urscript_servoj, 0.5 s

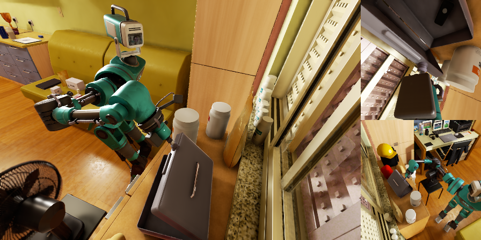R joints 75 106 -34 83 -75 71 -70, 382 -545 172, 63 -7 -77, -61 57 -55, 0. Torso joints 424. Camera 403 -857 523, -4 78 -62, 99 10 6
servoj([1.3036, 1.8485, -0.5981, 1.4478, -1.3173, 1.2372, -1.2276])
rq_move(255)
set_torso([0.424])

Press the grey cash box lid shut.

servoj([1.8255, 2.1709, -1.4809, 1.8370, -1.0792, 0.4877, -1.5291])
